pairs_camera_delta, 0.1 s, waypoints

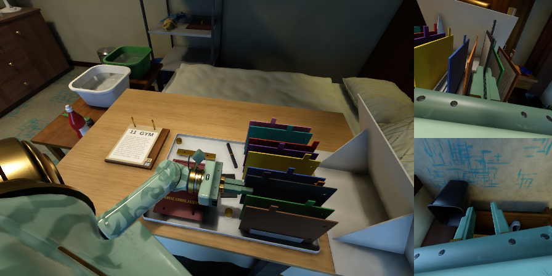R 313 914 374, 38 76 52, 4 -58 81, 30. L 106 132 493, 98 14 -12, -18 71 -68, 2. Base. Head 39 46. Camera 1360, 0 -70 -72

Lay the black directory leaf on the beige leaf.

R: position x=+0 y=+0 z=+0 rotation rx=+0.3 ry=+0.4 rz=-0.1 | L: position x=-112 y=-23 z=+6 rotation rx=+0.0 ry=-0.1 rz=-0.1 grip=-2 | head pan=-0.9 tilt=+0.2
